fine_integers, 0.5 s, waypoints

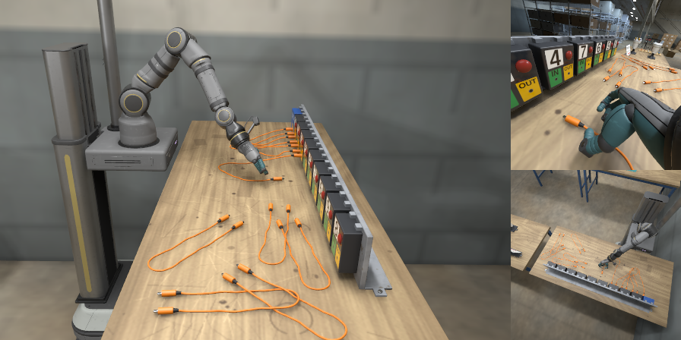R 524 -244 896, 56 12 -82, 16 -99 -4, 22, tips 13 15 91, 14 64 91, 5 36 63. Base. Camera 447 -1447 1422, 3 92 -40, 100 -2 3
52383,-24419,89607,-29080,-2158,-9177,2214,1344,1532,9087,1362,6362,9122,511,3650,6272,0,0,0

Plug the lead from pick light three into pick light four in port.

53804,-24309,87674,-29086,-2175,-9184,1321,1444,2032,8987,1484,5569,9124,535,3692,6233,-5,5,0
